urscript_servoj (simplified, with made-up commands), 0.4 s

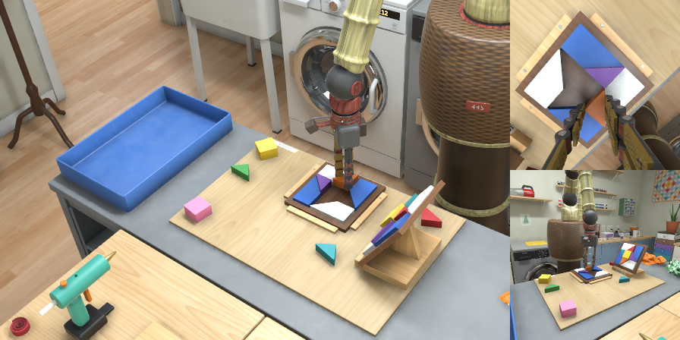R joints 30 30 42 86 0 21 -148, 495 -268 58, 0 0 -100, -88 -47 0, 33. Torso joints 415. Camera 1734 113 1194, -68 -35 -64, -37 92 -10
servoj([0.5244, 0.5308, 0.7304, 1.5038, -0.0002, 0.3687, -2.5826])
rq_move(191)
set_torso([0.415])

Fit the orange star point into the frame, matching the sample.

servoj([0.5229, 0.5397, 0.7382, 1.5017, 0.0007, 0.3526, -2.5811])
rq_move(202)
